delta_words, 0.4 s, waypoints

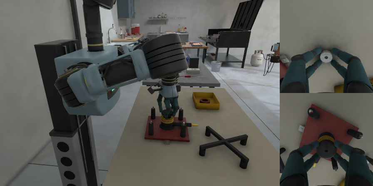R 114 384 715, 0 100 0, -30 0 95, 35, tips 19 -25 131, 19 26 131, -19 25 131, -19 -26 131. L 170 457 935, -1 100 0, 44 0 90, 24, tips 18 20 131, 19 -20 131, -19 -20 131, -19 20 131. Base. Camera 474, -1 38 93, 100 2 0

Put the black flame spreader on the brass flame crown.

R down 1 close 14t500514496i500477492m500476492r500522493 L left 1 down 3 tipaway 0 open 1t500500499i500500500m500500500r500500500 B500500500
